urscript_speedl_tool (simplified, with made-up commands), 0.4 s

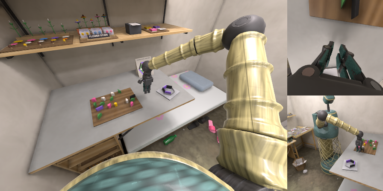R 27 568 650, 0 100 0, -31 0 95, 19. Base. Head -10 44. Camera 653, 0 70 72, 100 0 0

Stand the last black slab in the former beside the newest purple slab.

speedl(in_tool([0.213, 0.045, 0.002, 0.01, 0.00, -0.64]), a=5)
rq_move(211)
set_base([0.000, 0.000, 0.000])
set_head([0.00, 0.00])
